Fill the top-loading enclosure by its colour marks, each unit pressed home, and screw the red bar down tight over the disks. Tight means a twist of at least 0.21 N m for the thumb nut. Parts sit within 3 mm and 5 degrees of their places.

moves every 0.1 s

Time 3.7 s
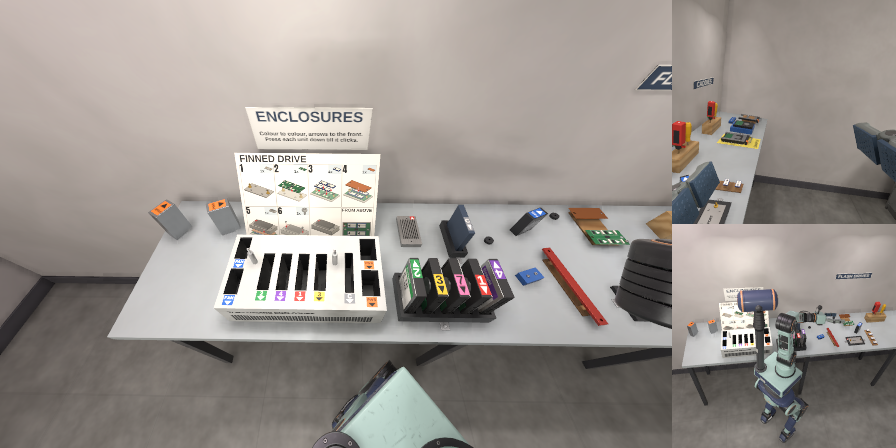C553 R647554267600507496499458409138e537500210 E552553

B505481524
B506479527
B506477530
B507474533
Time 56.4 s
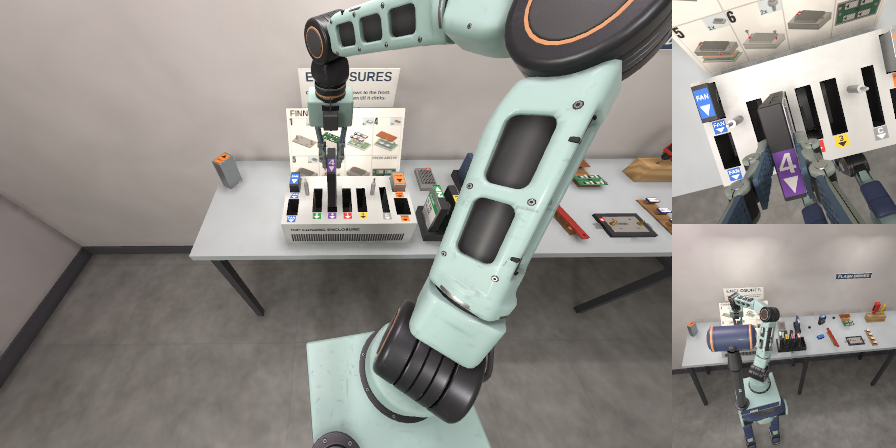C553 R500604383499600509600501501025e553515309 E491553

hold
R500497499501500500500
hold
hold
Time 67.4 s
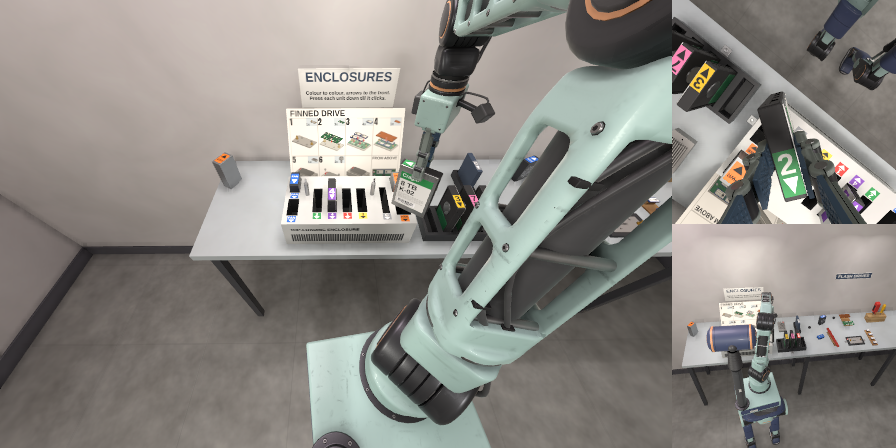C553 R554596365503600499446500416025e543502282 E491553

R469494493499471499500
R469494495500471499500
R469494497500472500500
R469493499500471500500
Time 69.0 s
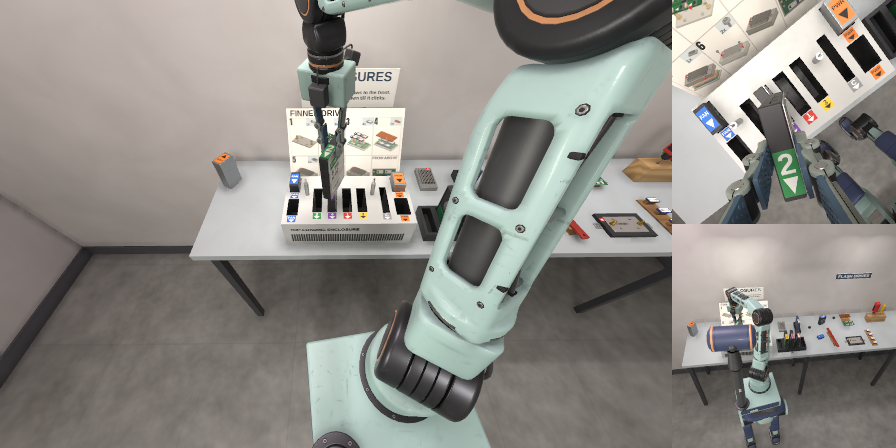C553 R499588377503600508594500466025e542506297 E491553

R472500515502472500500
R476508513502475500500
R484523508501485501500
R492535504
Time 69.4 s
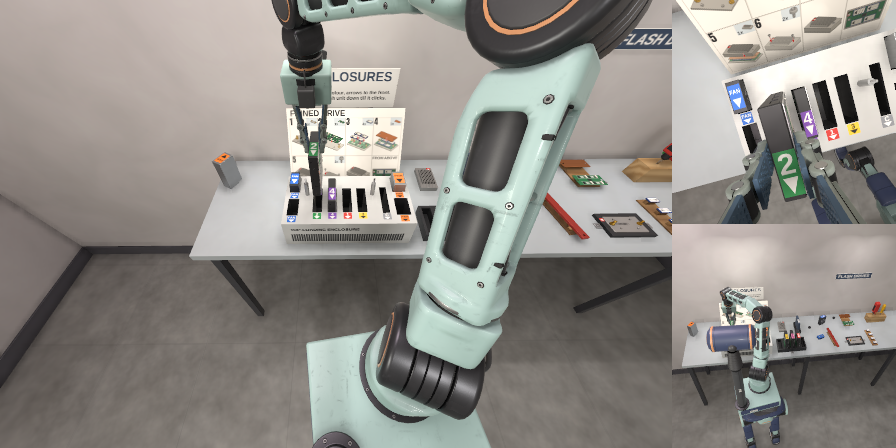C553 R489593383500599511600500501025e542511307 E491553

R498533501
R500521499
R501508499
R501500499
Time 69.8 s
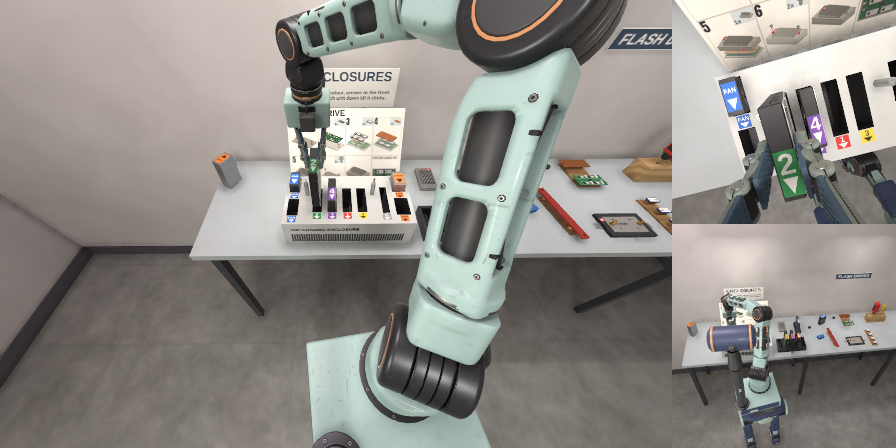C553 R488605383499599510600501501025e542513310 E491553

hold
hold
hold
hold
R500503499
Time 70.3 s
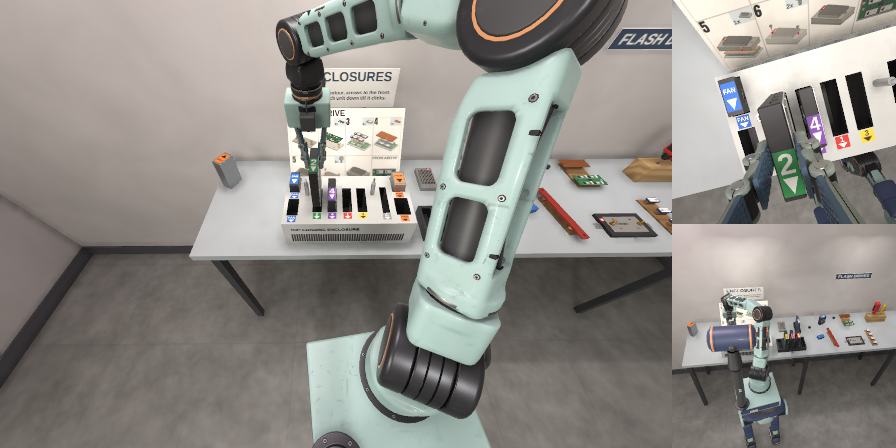C553 R488605383499599510600501500025e542513310 E491553

R499507499500499500500
R499508498
R500507496
R501506495
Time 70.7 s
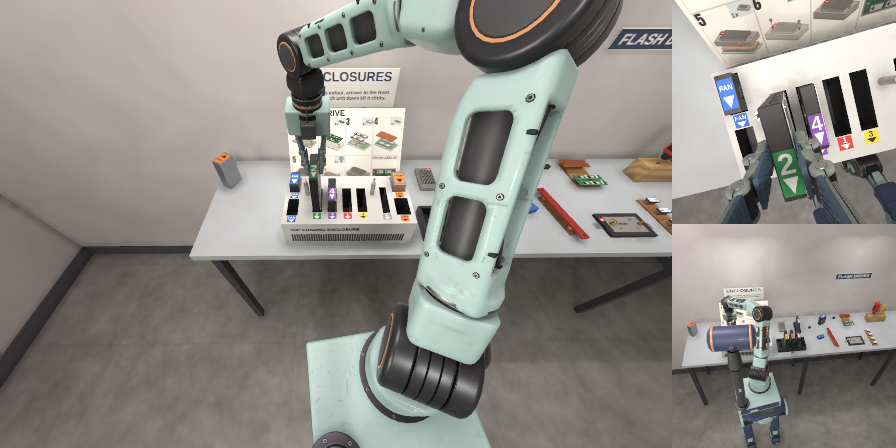C553 R488609382499599510600501501025e543514311 E491553

R500505497
R500506500499500500500
R500508502497500499500
R500510505496500500500
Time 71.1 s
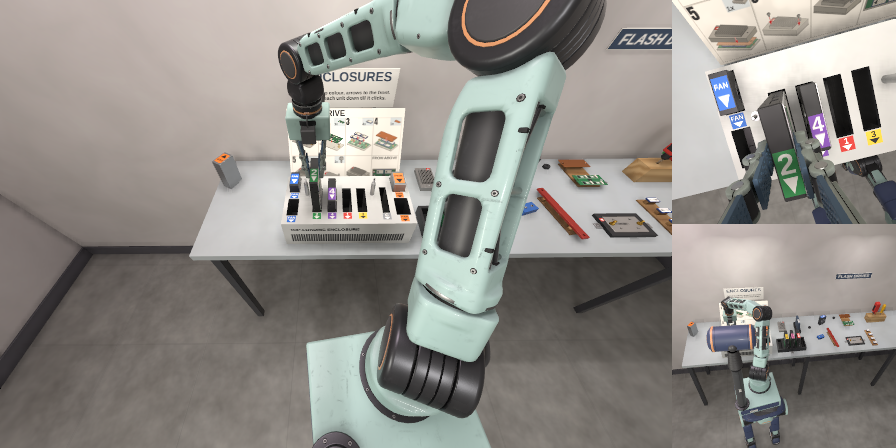C553 R488613383500600507600500501025e542515313 E491553

R500512506496500500500
R500516506496500500500
R500518504
R500521502
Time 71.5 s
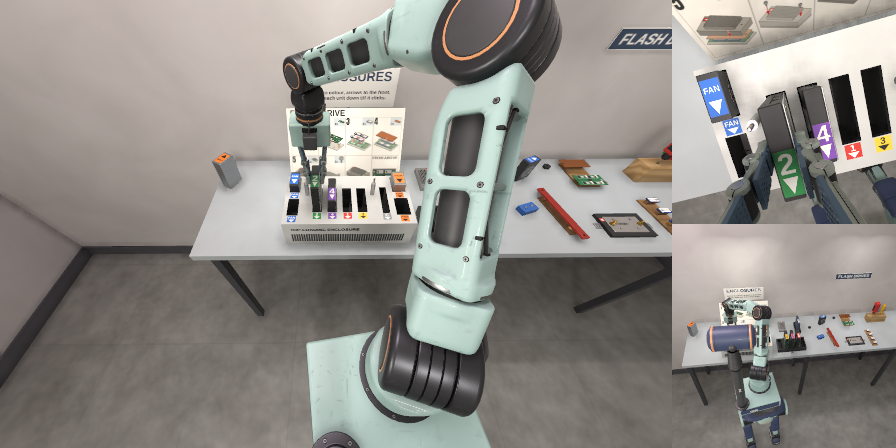C553 R488621385500600502600500501025e542521321 E491553

R500522500
R500522500500500500500
R500520500
R500515500
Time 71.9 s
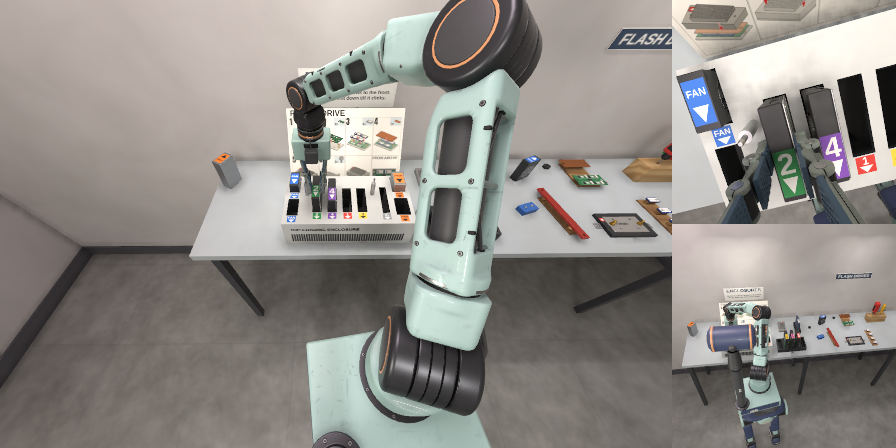C553 R488632385500600502600500501025e542524324 E491553

R500512499
R500510499e503507507
R500511499e503507506
R500514500e500506506
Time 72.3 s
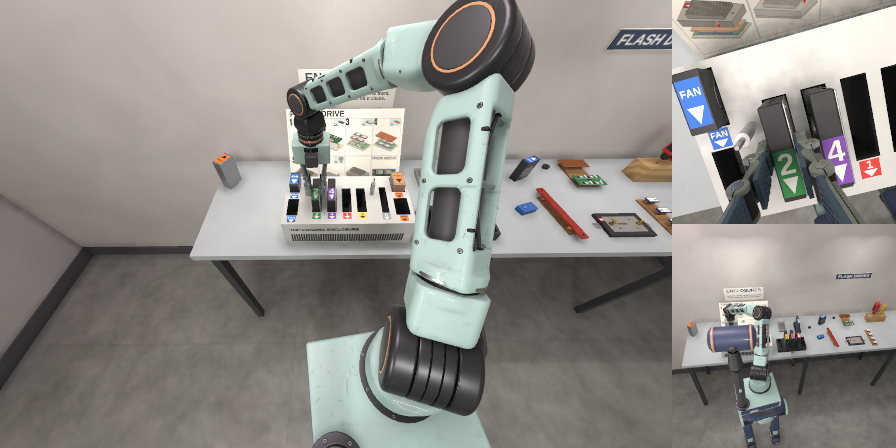C552 R487634386500600503600500501025e542526327 E491553

R500517500e499506506
R499517500e499506505
R499516500e499505504
R500508500e500502502
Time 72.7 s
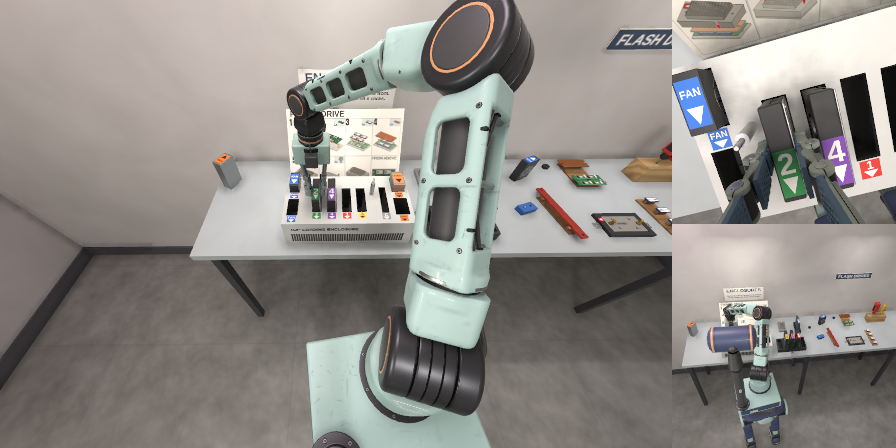C552 R487634386500600503600500501025e542526328 E491553

R500501500e501500499
R499499500
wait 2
R500498500500500500500
hold
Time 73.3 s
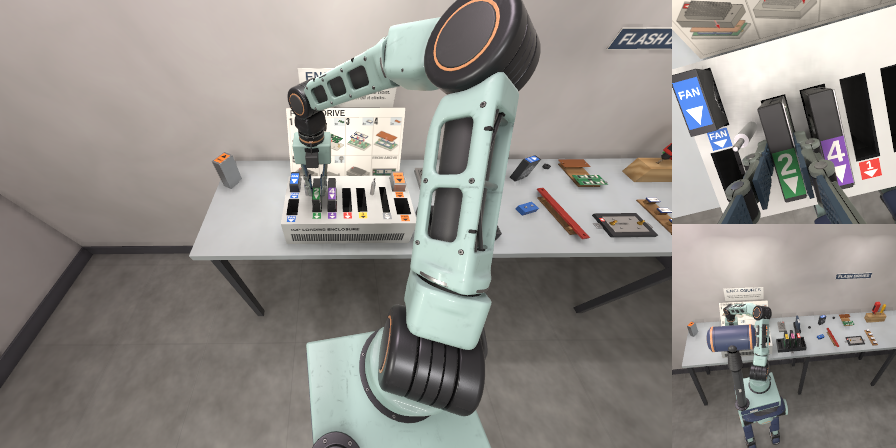C553 R488633385500600503600500501025e543526326 E491553

hold
hold
R500500500500500500510
hold
hold
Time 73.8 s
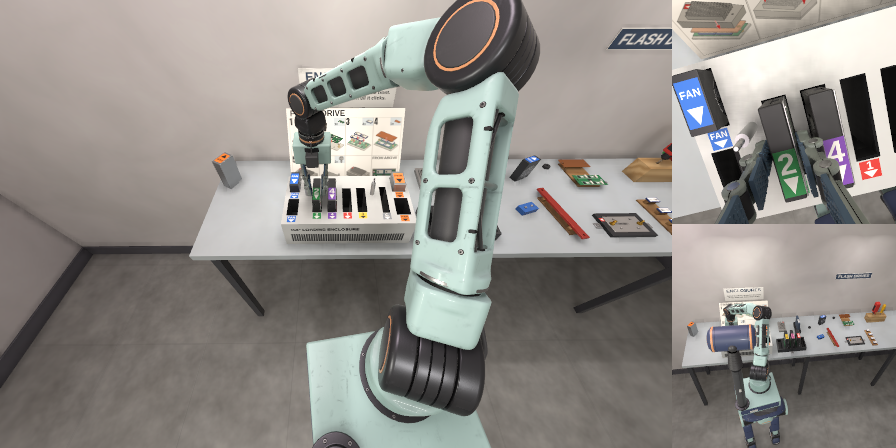C553 R488633385500600503600500501035e543526326 E491553

hold
R500496500
R499486500499499500500
R499476500
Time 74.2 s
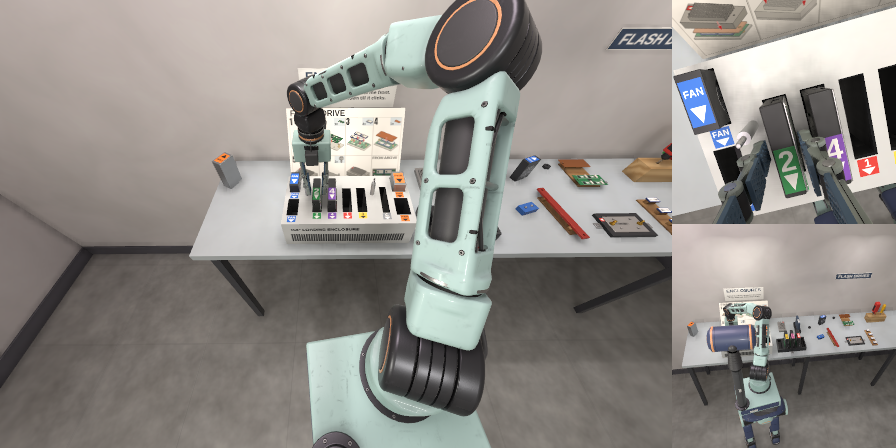C553 R488631385500600503600500502035e543525325 E491553

R500469500
R500467499
R500472500
R500482500
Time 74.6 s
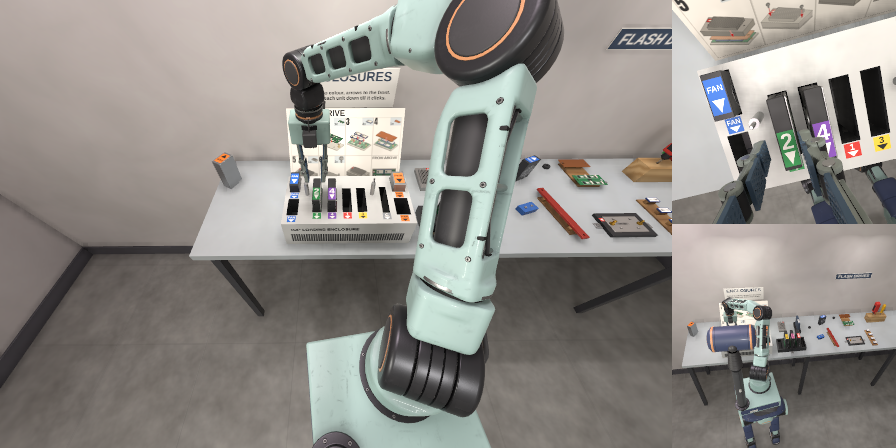C553 R488617385500600503600500502035e543521321 E491553

R500493500
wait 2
R500500500
hold
B500499500
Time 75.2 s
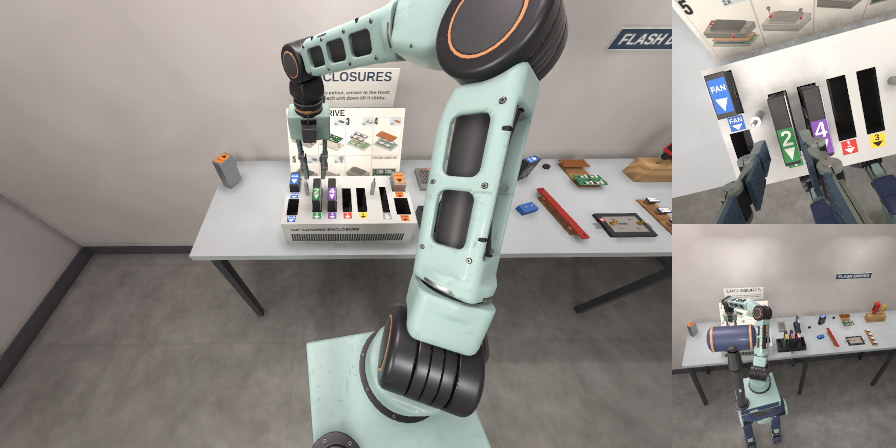C553 R488615385500600502600500502035e543520320 E491553

B499496500
B497492500
B496489500
B495486500
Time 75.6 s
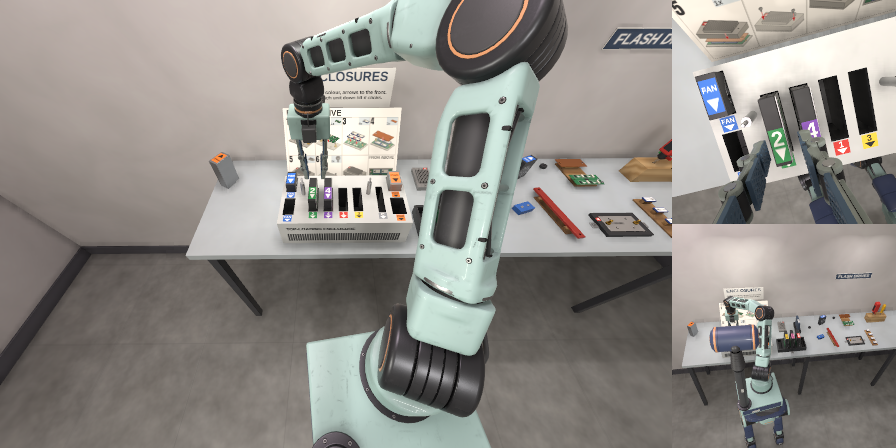C553 R488615385500600502600500502035e542520320 E491553

B494482500
B493479500
B492477500
B491474500
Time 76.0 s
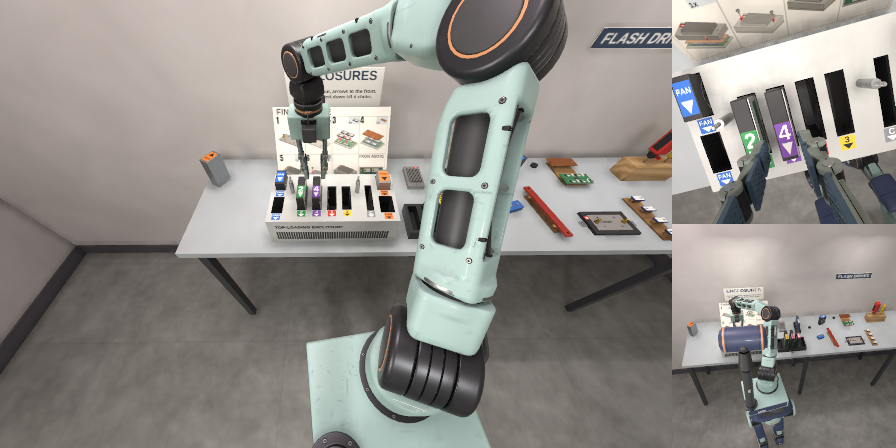C553 R488615385500600502600500502035e541520320 E491553

B491472500
B490469500
B489467500
B488466500
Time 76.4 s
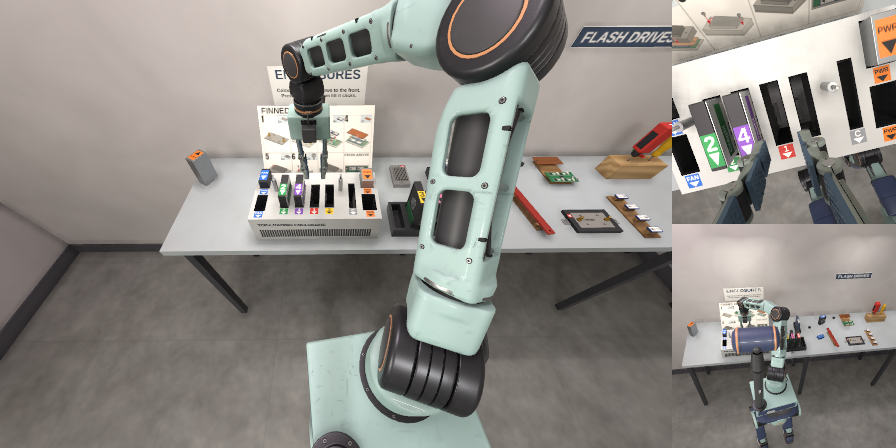C553 R488615385500600502600500502035e541520320 E491553

B488464500
B487463500
B487462501
B487462501
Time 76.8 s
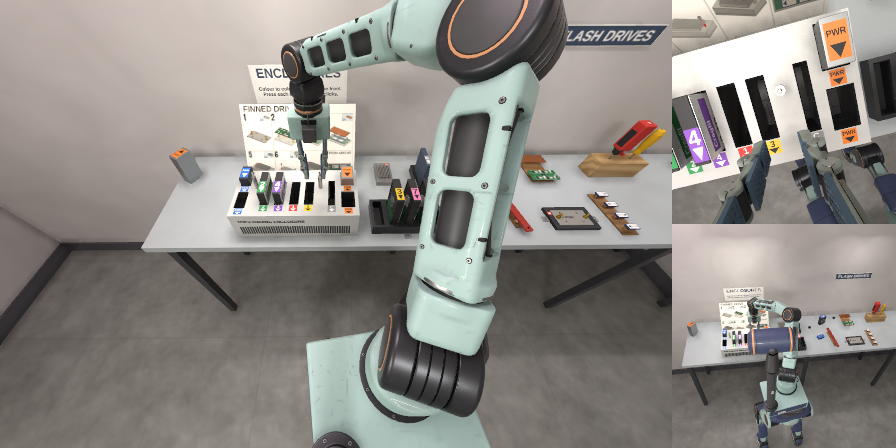C553 R488615385500600502600500502035e541520320 E491553

B487462500
B487462500
B488462500
B488463500
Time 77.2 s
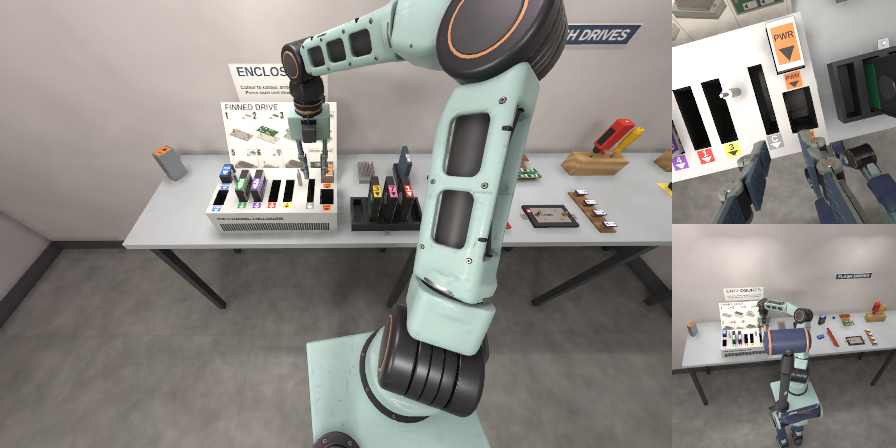C553 R488615385500600502600500502035e541520320 E491553

B488464500
R500500500 B488466500
B489467500
B489468500
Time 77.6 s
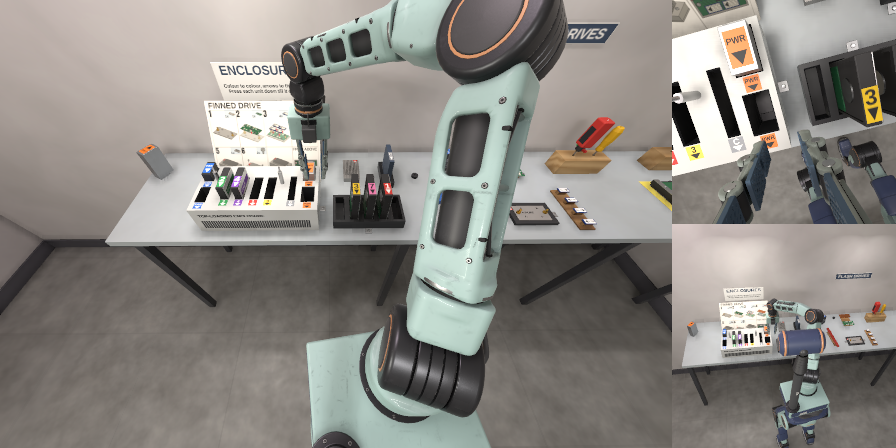C553 R488615385500600502600500502035e541520320 E491553

B490471500
B491474500
B492476500
B493478500
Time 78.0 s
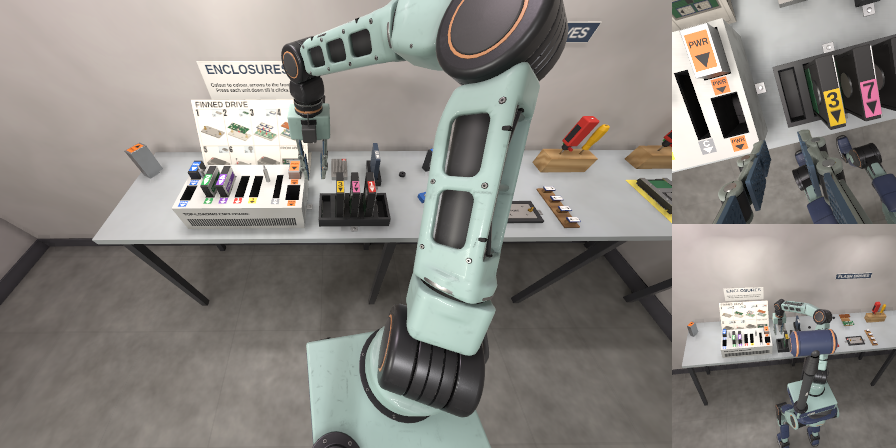C553 R488615385500600502600500502035e541520320 E491553

B494481500
B495485500
B496488500
B497491500
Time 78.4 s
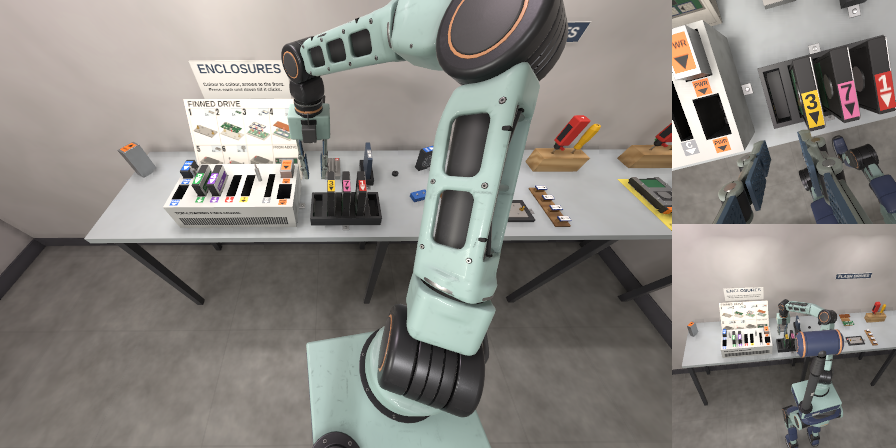C553 R488615385500600502600500502035e542520320 E491553

B498495500
hold
hold
hold
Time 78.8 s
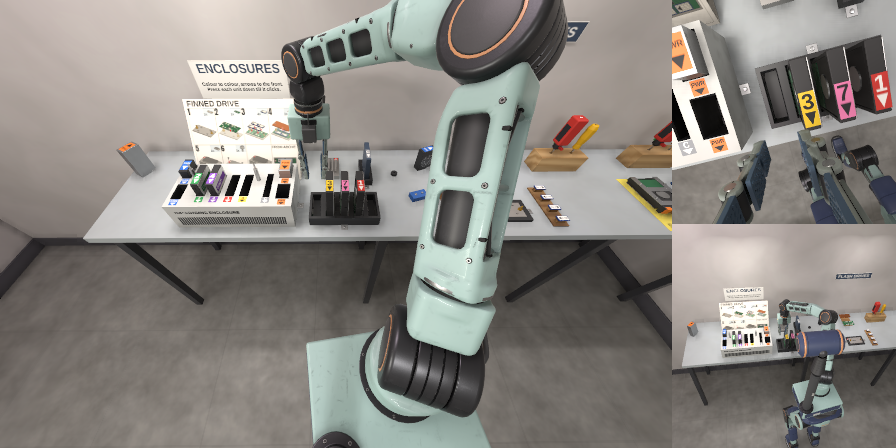C553 R488615385500600502600500502035e543520320 E491553

hold
R506495501502500500500
R514491502505500500500
R527497504510500500500
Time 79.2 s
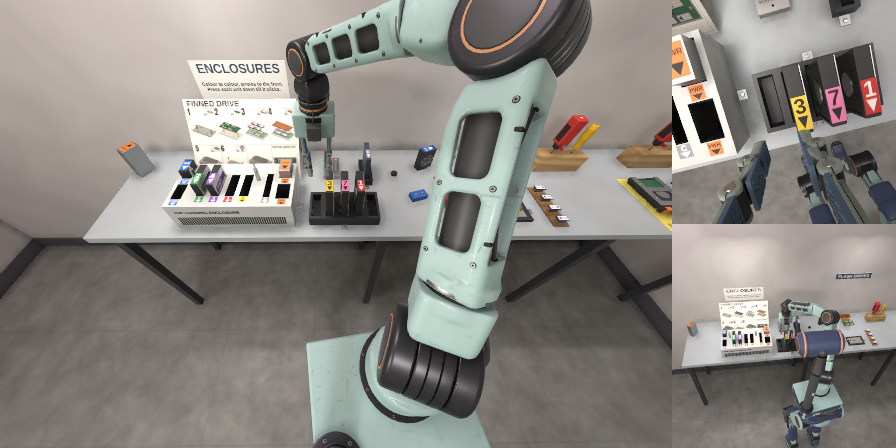C553 R492613386500600508600500502035e544518317 E491553

R538507507514500500503
R544513508516500501500
R544513507517500501500
R542512507516500500500
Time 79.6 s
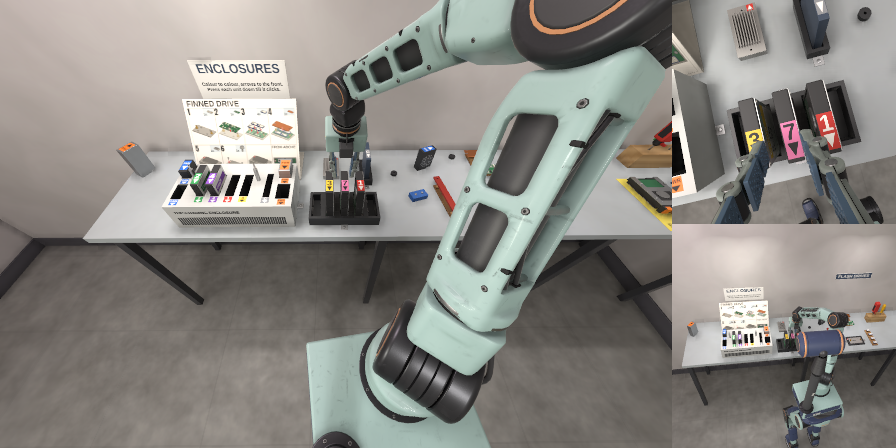C553 R511619389499595532600500502038e549510302 E491553

R537511507514500499500
R527508505510500500500
R518505503507500500500
R509502501
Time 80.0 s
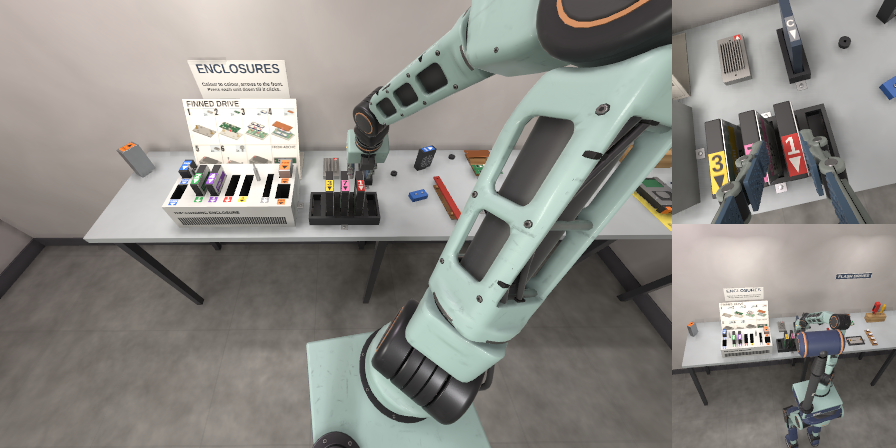C553 R522622391499589545600500502038e549507295 E491553

R502500500
hold
R500500500500500500500
hold
R500502500
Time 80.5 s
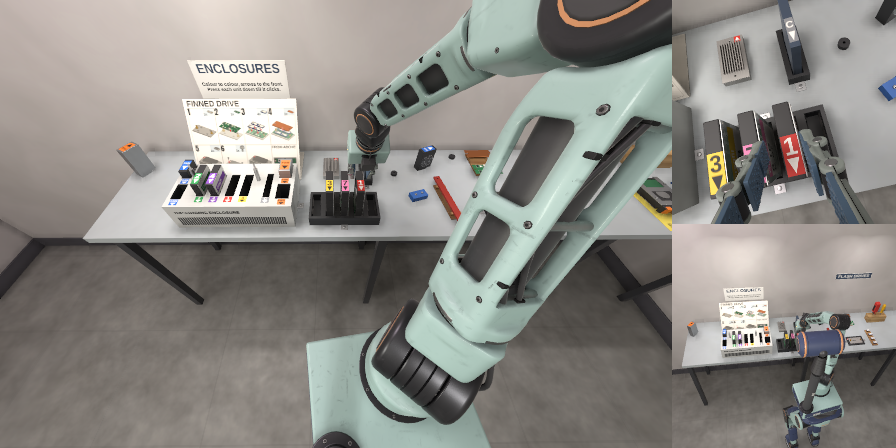C553 R522622391499589545600500502038e549507295 E491553

R502509502500501500500
R503518503
R502521504500501500500
R501520504
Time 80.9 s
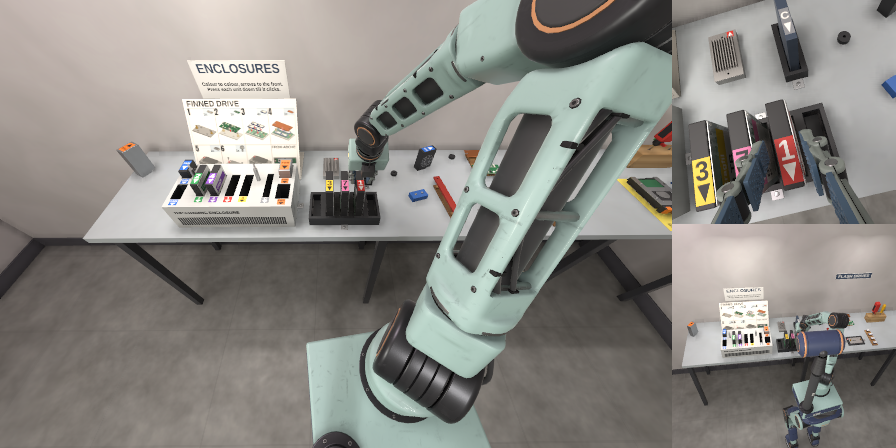C553 R523629393500589545600500501038e549508299 E491553

R500518504
R500514503
R500508502
hold
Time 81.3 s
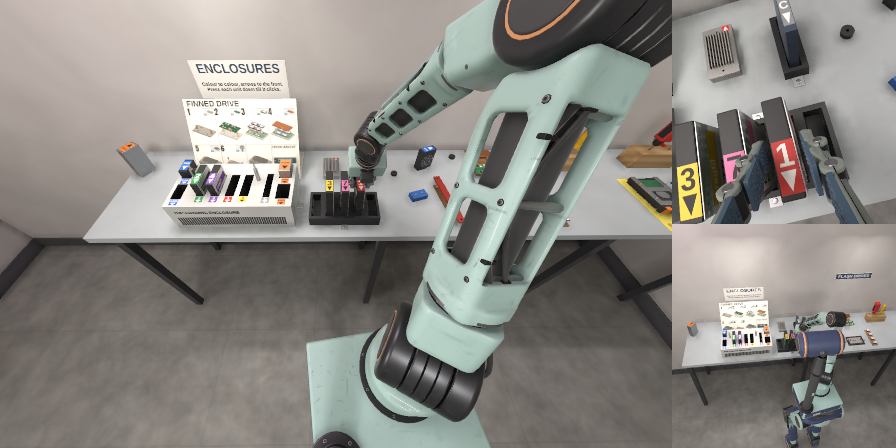C553 R523635394500589545600500501038e548511304 E491553

hold
R501499499500500500462
hold
R500500500
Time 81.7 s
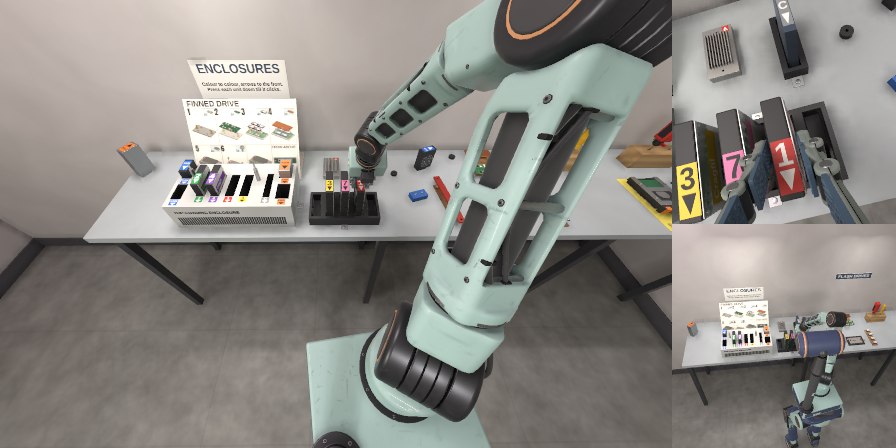C553 R523634394500589545600500501026e548511304 E491553

hold
hold
hold
hold
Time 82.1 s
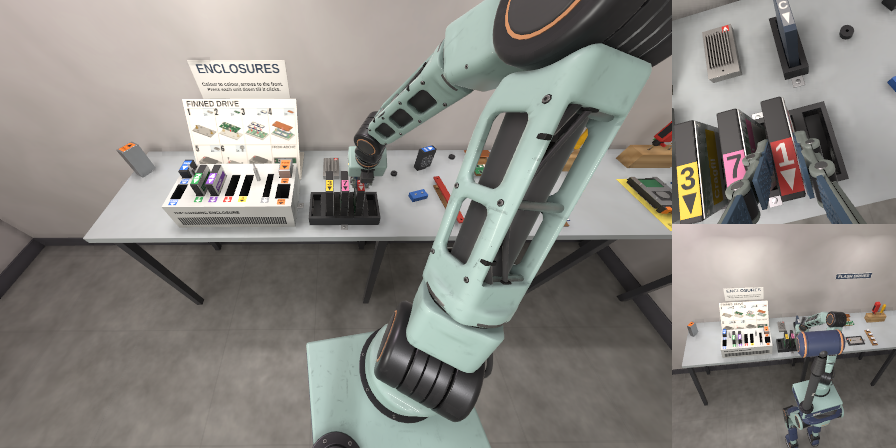C553 R523634394500589545600500501025e548511304 E491553

hold
R500490500
R500480500
R500471501
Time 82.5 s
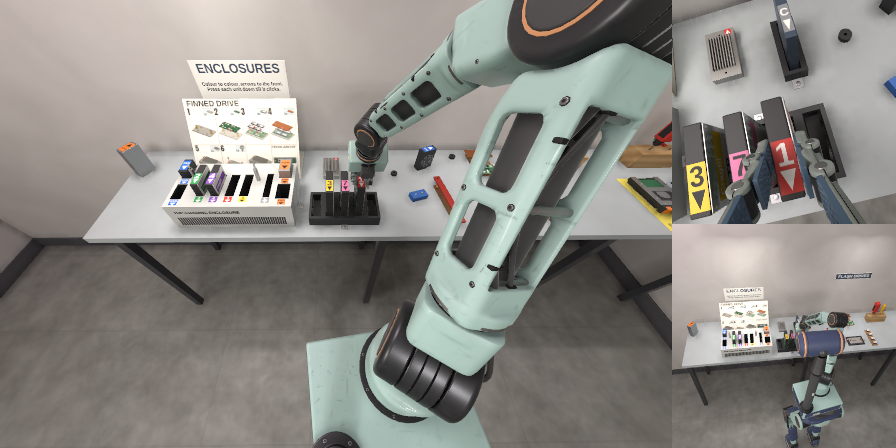C553 R523629393500590544600500500025e549510302 E491553

R500465500
R500457500
R500451501
R500447501
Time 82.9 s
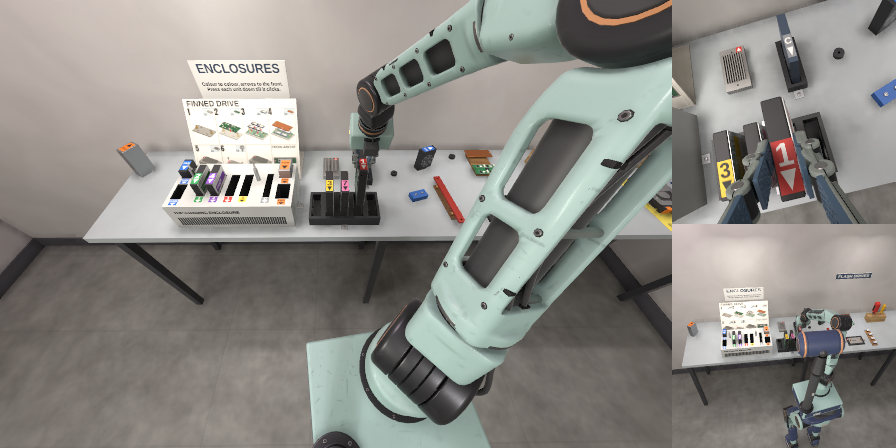C553 R523610394499590544600500501025e550506292 E491553

R498447501
R491449501
R482452501
R469463502502500499500
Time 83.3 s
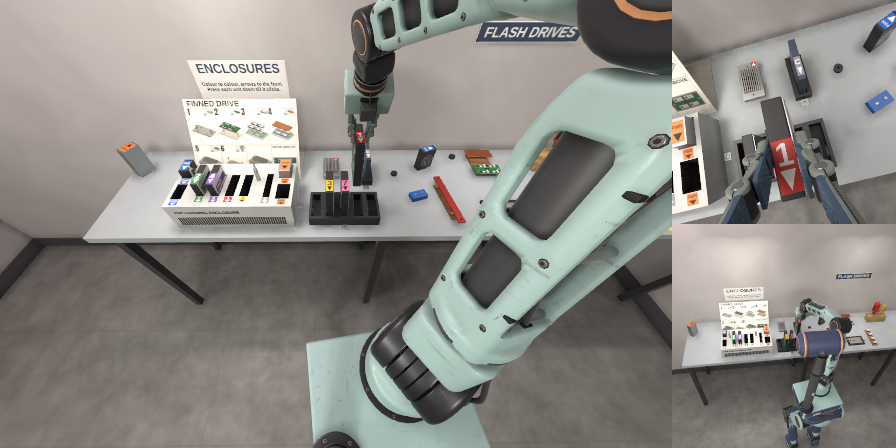C553 R518589394500590544600500501025e545502283 E491553

R459474503503500500500
R452486503503500500500
R450494502
R448499502502500501500
